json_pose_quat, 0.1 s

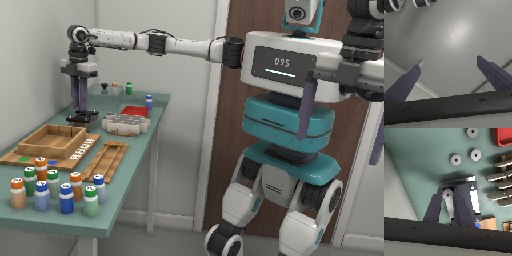R 453 -619 65, 0 0 -100, -29 96 0, 23. L 445 294 229, 0 0 -100, 0 100 0, 128. Base. Camera 1091 481 457, -71 -61 -34, -67 73 9
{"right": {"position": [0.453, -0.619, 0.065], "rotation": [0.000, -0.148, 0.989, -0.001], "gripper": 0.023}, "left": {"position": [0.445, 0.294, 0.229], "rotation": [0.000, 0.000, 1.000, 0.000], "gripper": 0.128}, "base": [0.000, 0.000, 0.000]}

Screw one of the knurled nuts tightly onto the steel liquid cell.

{"right": {"rotation": [0.000, -0.142, 0.990, 0.001], "gripper": 0.038}}
